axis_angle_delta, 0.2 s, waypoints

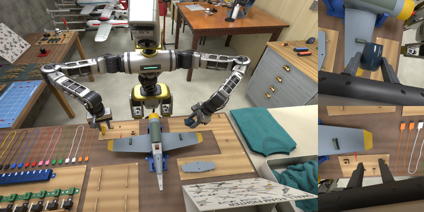R 360 -270 177, 0 0 -100, 18 -98 0, 36. L 366 202 167, -12 -43 -90, -99 6 10, 48. Base. Camera 870 -34 851, -69 7 -72, 11 99 0

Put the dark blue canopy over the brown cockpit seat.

right position: 0.0 0.1 0.0; rotation: 0.18 -0.92 -0.36 0.9
left position: 0.8 -2.1 0.0; rotation: 0.17 0.40 0.90 9.4; gripper: 4.4
base: 0.0 0.0 0.0
